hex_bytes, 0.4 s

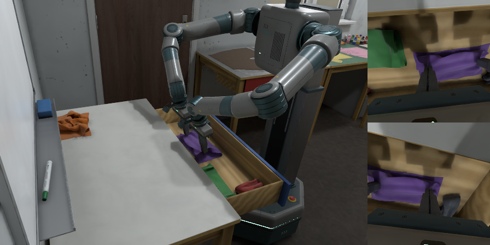R 52 771 1263, 22 96 15, -49 -3 87, 2. L 137 774 1114, 22 96 16, -49 -3 87, 2. Base. Camera 1469, 2 49 87, 100 -5 0

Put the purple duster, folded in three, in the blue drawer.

6187EF8798578A8859FFF65D7F2848854898862FE5800800800
